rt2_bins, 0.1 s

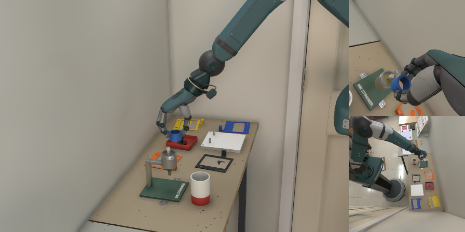R 565 334 196, 0 0 -100, 85 53 0, 32, tips 15 23 124, 24 69 125, 6 70 125. Camera -66 1324 743, 50 -78 -39, -85 -52 -4

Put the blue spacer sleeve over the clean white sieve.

0 129 133 124 128 128 128 210 128 128 128 128 128 128 128 128 128
